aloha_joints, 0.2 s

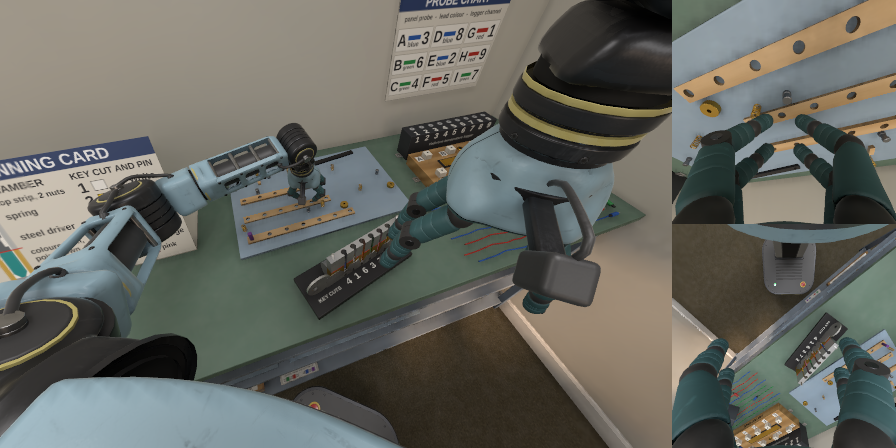R joints 128 29 -81 115 132 -98 2, 282 -43 365, 0 0 -100, 0 100 0, 112, tips 19 -66 131, 19 66 131, -19 66 131, -19 -66 131. L joints 62 46 -65 87 -126 81 146, 596 288 73, 32 11 -94, -34 94 0, 22, tips 18 19 131, 19 -19 131, -19 -19 131, -19 19 131. Torso joints 727. Base. Head 20 50. Camera 126 28 572, 60 22 -77, 34 -94 0
[1.080, 0.810, -1.135, 1.511, -2.194, 1.414, 2.555, 0.19, 0.018, 0.019, 0.131, 0.019, -0.019, 0.131, -0.019, -0.019, 0.131, -0.019, 0.019, 0.131, 2.229, 0.499, -1.419, 2.007, 2.299, -1.716, 0.038, 1.00, 0.019, -0.066, 0.131, 0.019, 0.066, 0.131, -0.019, 0.066, 0.131, -0.019, -0.066, 0.131, 0.727, 0.000, 0.000, 0.000, 0.352, 0.880]

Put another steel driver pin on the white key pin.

[1.070, 0.806, -1.140, 1.504, -2.207, 1.402, 2.567, 0.19, 0.018, 0.019, 0.132, 0.019, -0.019, 0.131, -0.019, -0.019, 0.131, -0.019, 0.018, 0.131, 2.229, 0.499, -1.419, 2.006, 2.299, -1.716, 0.038, 1.00, 0.019, -0.066, 0.131, 0.019, 0.066, 0.131, -0.019, 0.066, 0.131, -0.019, -0.066, 0.131, 0.727, 0.000, 0.000, 0.000, 0.352, 0.880]
